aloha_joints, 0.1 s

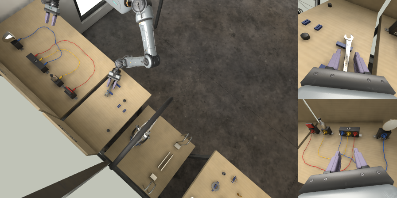R joints 58 92 -106 131 11 -23 -110, 424 -325 210, 77 28 -58, 34 -94 0, 42. L joints 44 51 -119 101 56 -60 -104, 444 314 24, 78 24 -58, 29 -96 0, 42. Torso joints 563. Base. Camera 730 768 1458, -28 -10 -95, -65 75 11
[0.776, 0.882, -2.072, 1.759, 0.969, -1.042, -1.817, 0.44, 1.020, 1.608, -1.850, 2.293, 0.192, -0.395, -1.914, 0.44, 0.563, 0.000, 0.000, 0.000]

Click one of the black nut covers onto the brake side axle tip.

[0.784, 0.891, -2.078, 1.785, 0.991, -1.051, -1.843, 0.44, 1.019, 1.607, -1.850, 2.293, 0.192, -0.395, -1.914, 0.44, 0.563, 0.000, 0.000, 0.000]
